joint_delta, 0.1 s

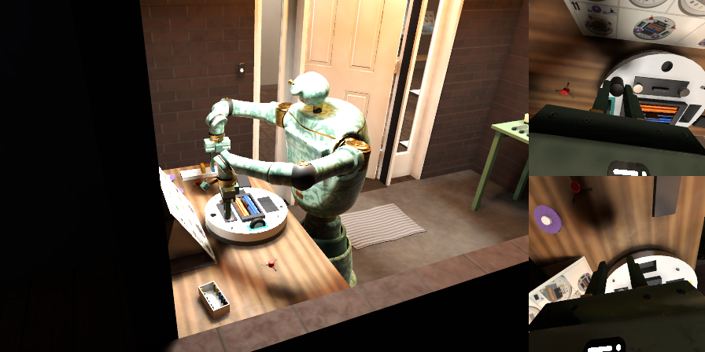R joints 97 57 -79 119 -130 120 122, 444 -250 181, 1 1 -100, -98 19 -1, 34. L joints 107 20 -98 82 129 -103 78, 554 86 160, 0 0 -100, -26 -96 0, 24. Torso joints 260. Base. Camera 1084 1247 1022, -45 -75 -49, -87 50 3

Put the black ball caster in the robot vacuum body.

R500500500501500501501500 L500501500502500500500476 B502527440
